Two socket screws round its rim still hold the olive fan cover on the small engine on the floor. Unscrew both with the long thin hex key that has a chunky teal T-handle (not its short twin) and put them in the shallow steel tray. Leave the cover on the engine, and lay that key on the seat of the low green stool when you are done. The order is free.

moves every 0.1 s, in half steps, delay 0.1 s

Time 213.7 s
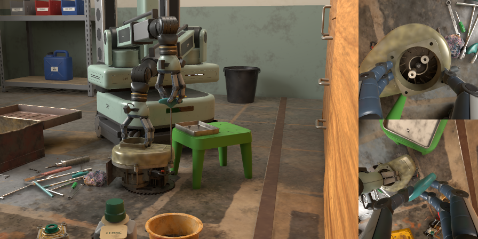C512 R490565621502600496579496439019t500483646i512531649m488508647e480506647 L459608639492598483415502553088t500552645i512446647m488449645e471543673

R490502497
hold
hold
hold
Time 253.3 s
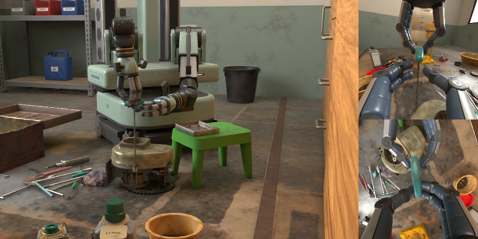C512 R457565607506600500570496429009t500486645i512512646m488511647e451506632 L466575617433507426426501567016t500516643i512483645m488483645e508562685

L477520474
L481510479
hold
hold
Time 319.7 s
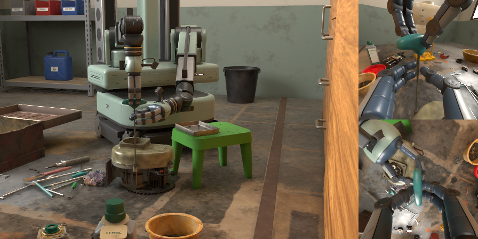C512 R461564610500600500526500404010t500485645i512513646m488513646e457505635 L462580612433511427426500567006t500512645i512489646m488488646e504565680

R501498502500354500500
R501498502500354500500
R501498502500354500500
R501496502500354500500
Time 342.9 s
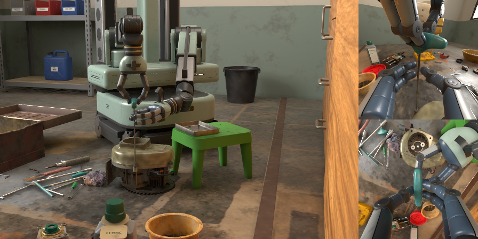C512 R461564610500600500597500525010t500486645i512514646m488513646e457505635 L462580612433511427426500567007t500513645i512489647m488489647e504565680

R500498500500416500500
R500498500500452500500
hold
hold
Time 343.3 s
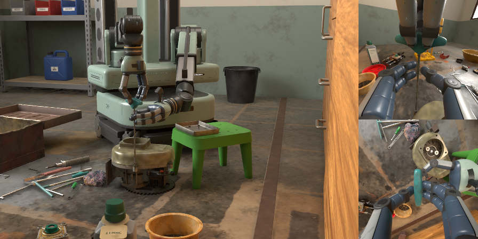C512 R461564610500600500569500573010t500486645i512514646m488513646e457505635 L462580612433511427426500567007t500513645i512489647m488489647e504565680

hold
hold
Lt500495500i500505500m500505500
hold
Lt500495500i500506500m500505500
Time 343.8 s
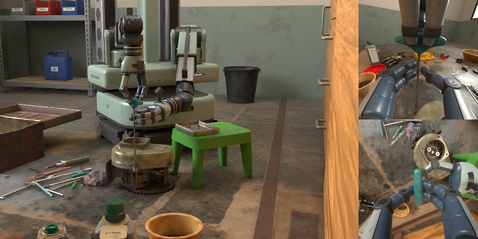C512 R461564610500600500568500574010t500486645i512514646m488513646e457505635 L462580612433511427426500567005t500512645i512490647m488490647e504565680

Lt500499499i500502499m500502499
Lt500495497i500504497m500504497
hold
Lt500494498i500505498m500505498
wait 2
R500496500t500510496i500492497m500492497
R500494500500504500500t500501500i500499500m500499500
R501488502t500498500i500502500m500502500
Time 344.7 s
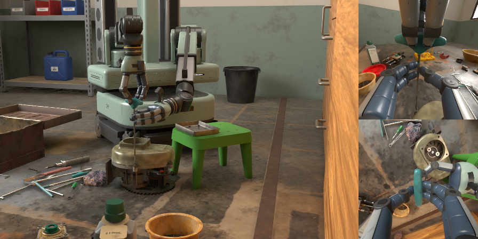C512 R461564610500600500568500573012t500485645i512514646m488514646e457505635 L462580612433511427426500567001t500510645i512492647m488492647e504565680

R501480502500508500500t500496500i500504500m500504500
R503470501498520501500i500504500m500504500
R502464499500538500500i500503500m500503500
R500468500500574500500t500498500i500502500m500503500
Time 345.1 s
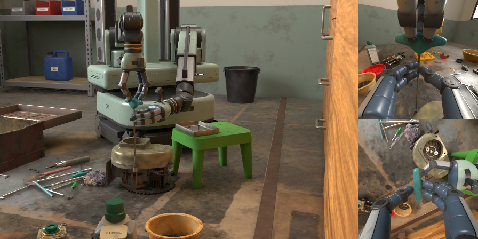C512 R461561610500600500573500568019t500481645i512518646m488517647e457503635 L462580612433511427426500567001t500510646i512492647m488492647e504565680

R500478500500606500500i500502500
R498488501500630500500t500498500m500502500
R500492500500640500500
R500496500500644500500
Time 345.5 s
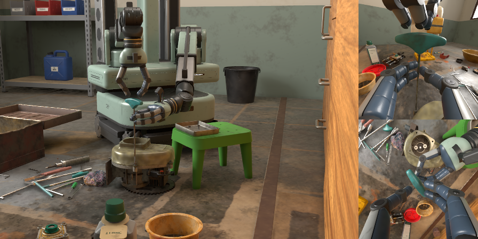C512 R461558610500600500599500517023t500479645i512520646m488520647e457500635 L462581612433511427426500567001t500510646i512492647m488492647e504565680

R501496502500646500500
R501498502500646500500
R501498502500646500500
R500498500500644500500
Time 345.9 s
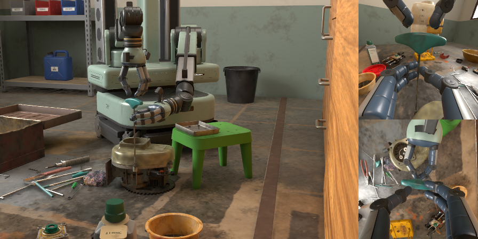C512 R461557611500600500579500439024t500479645i512520646m488520647e457500635 L462580612433511427426500567001t500510646i512492647m488492647e504565680

R500498500500644500500
R500498500500646500500
R498498501500646500500
R500500500500646500500
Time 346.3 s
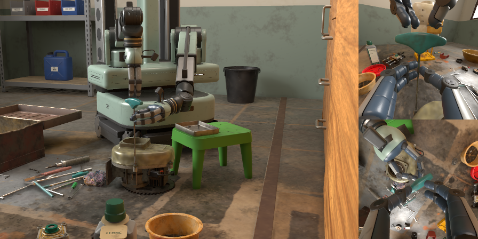C512 R461557610500600500510500400024t500479645i512520646m488520647e457500635 L462580612433511427426500567001t500510646i512492647m488492647e504565680

R500502500500640500500
R501514502500612500500
R501524502500576500500
R501532502500544500500
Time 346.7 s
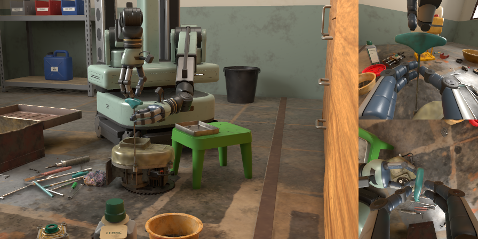C512 R461559611500600500437500422024t500479645i512520646m488520647e457501635 L462580612433511427426500567001t500510646i512492647m488492647e504565680

R500532500500522500500
R500522500
hold
hold
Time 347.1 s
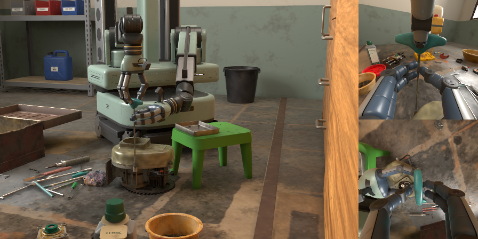C512 R461564611500600500430500429024t500479645i512520646m488520647e457505635 L462580612433511427426500567001t500510646i512492647m488492647e504565680

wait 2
Rt500504500i500496500m500495500 Lt500497499i500503499m500502500
Lt500499500i500501500m500501500
Rt500504500i500496500m500495500 Lt500502500i500498500m500498500
Rt500504500i500495500m500495500 Lt500503500i500497500m500497500
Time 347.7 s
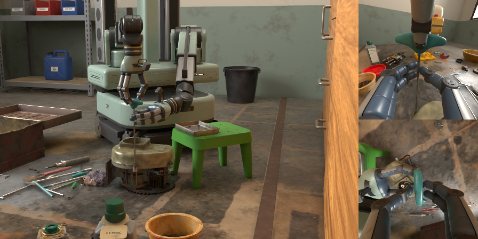C512 R461564611500600500430500429019t500481645i512518646m488517647e457505635 L462580612433511427426500567002t500510646i512492647m488492647e504565680

Rt500504500m500495500
Rt500499500i500495500m500494500
Rt500503499i500497499m500497499
Rt500512495i500492497m500491496
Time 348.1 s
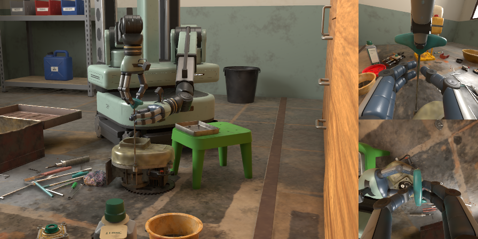C512 R461564611500600500430500429014t500482646i512514647m488513647e457505635 L462580612433511427426500567007t500513646i512489647m488489647e504565680

Rt500521490i500488494m500487493
Rt500522490i500486494m500485493 Li500500499
R500498500500492500500i500485494
R500498500500478500500
R501498502500448500500 L500496500
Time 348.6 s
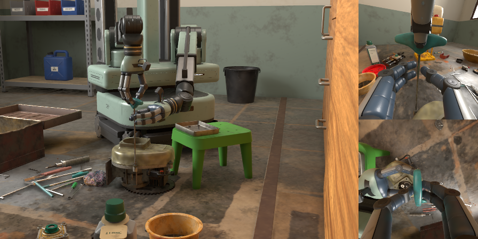C512 R461564611500600500432500427010t500485645i512513646m488512646e457505635 L462580612433511427426500567007t500513646i512489646m488489647e504565680

R501498502500410500500m500484493
R499496503500380500500
R498496501500362500500
R498496501500356500500
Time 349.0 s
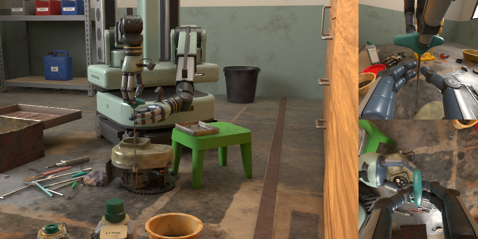C512 R461564611500600500475500403010t500485645i512513646m488512646e457505635 L462580612433511427426500567007t500513646i512489646m488489647e504565680

R500498500500354500500
R500498500500354500500
R500498500500354500500
R500498500500354500500
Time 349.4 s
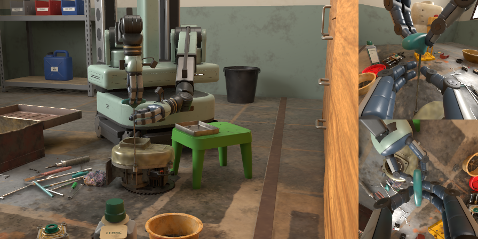C512 R461564611500600500545500411010t500485645i512513646m488512646e456505635 L462580612433511427426500567007t500513646i512489646m488489647e504565680

R500498500500352500500
R502498499500352500500
R502498499500352500500
R502496499500354500500
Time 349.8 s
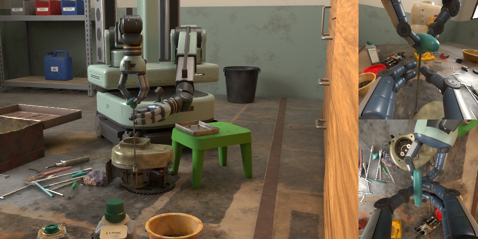C512 R461564611500600500599500483010t500485645i512513646m488512646e456505635 L462580612433511427426500567007t500513646i512489646m488489647e504565680

R502496499500354500500
R502496499500370500500
R502498499500400500500
R502498499500434500500
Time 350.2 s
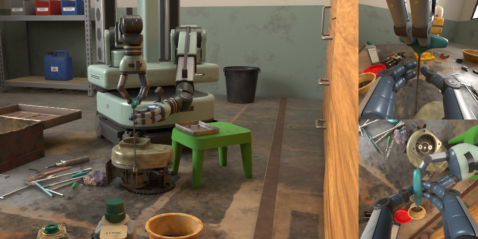C512 R461564610500600500582500558010t500485645i512513646m488512646e457505635 L462580612433511427426500567007t500513646i512489646m488489647e504565680

R500498500
hold
hold
hold
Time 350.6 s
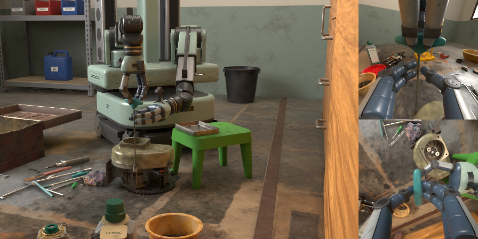C512 R461564610500600500568500574010t500485645i512513646m488512646e457505635 L462580612433511427426500567007t500513646i512489646m488489647e504565680

hold
Lt500494499i500504500m500506499
hold
Lt500495500i500504501m500506500
Lt500499500i500501500m500501500
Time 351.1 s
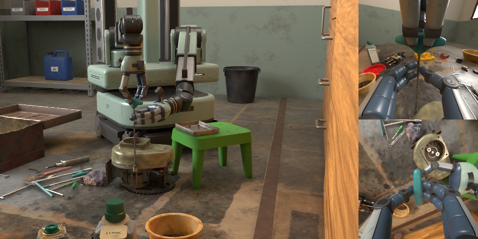C512 R461564610500600500568500574010t500485645i512513646m488512646e457505635 L462580612433511427426500567002t500510646i512491647m488492648e504565680

Lt500496498i500502499m500504498
Lt500494497i500504498m500505497
L500498500
Lt500493497i500505498m500506498
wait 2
R500496500498502501500t500510496i500492497m500492497
R500494500t500501500i500499500m500499500
R500488500500504500500t500498500i500502500m500502500
R500480500500508500500t500496500i500504500m500504500
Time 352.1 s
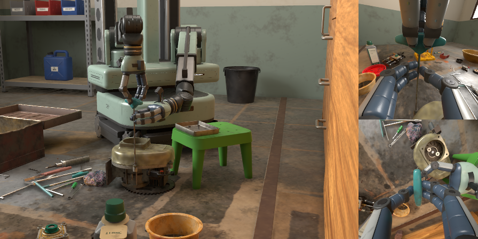C512 R461564610500600500568500573013t500484645i512514647m488514647e457505635 L462580612433511427426500567000t500509646i512492647m488492647e504565680

R500470500500520500500t500495499i500506499m500507499
R500464500500538500500t500495500i500505500
R501468502500572500500t500498500m500504500
R501478502500606500500
